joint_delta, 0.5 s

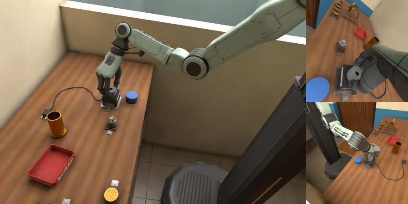R joints 13 30 69 37 -96 -84, 657 -11 81, 1 0 -100, 26 97 0, 38, tips 20 26 149, 31 84 150, 8 84 150, -14 51 68. Torso joints 742. Camera 332 671 704, 13 -73 -67, -95 -28 11

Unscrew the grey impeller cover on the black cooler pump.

R490575369493432324485t502537488i498480495m499482494r500499500
